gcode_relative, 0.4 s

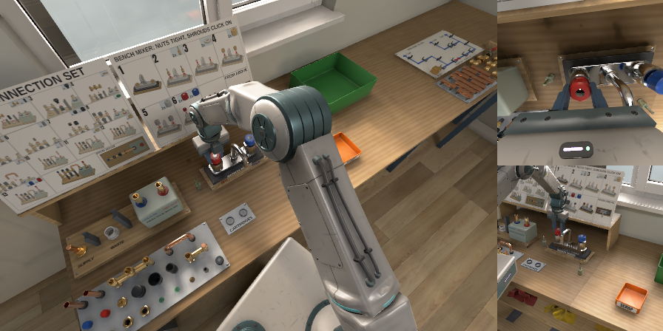R 242 590 120, 0 1 -100, 96 -28 0, 37. Base. Head 41 58. Camera -25 195 798, 40 35 -85, 66 -75 0

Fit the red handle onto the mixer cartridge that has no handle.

G91 G1 X-1.2 Y0.2 Z17.0 A0.0 B0.0 C0.5 S58.0
